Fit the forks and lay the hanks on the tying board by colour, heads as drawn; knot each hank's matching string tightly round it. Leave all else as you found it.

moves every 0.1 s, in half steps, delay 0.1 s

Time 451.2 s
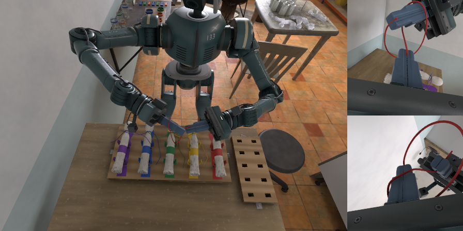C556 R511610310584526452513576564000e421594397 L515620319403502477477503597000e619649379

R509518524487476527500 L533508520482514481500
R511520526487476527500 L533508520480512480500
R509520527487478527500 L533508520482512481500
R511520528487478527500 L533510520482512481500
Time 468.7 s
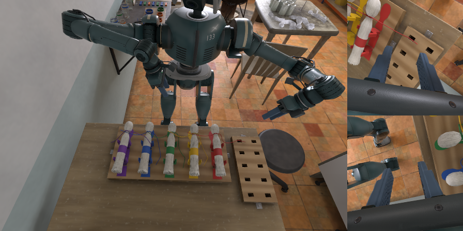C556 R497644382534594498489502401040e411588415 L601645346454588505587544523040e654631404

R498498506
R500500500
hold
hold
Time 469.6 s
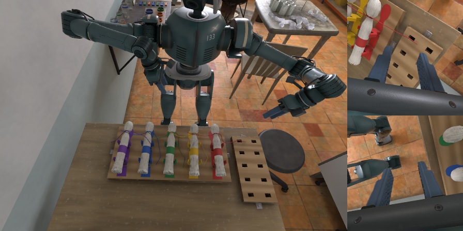C556 R496643384534594499490502401040e409589417 L601644347454588506587544523040e654631404

done
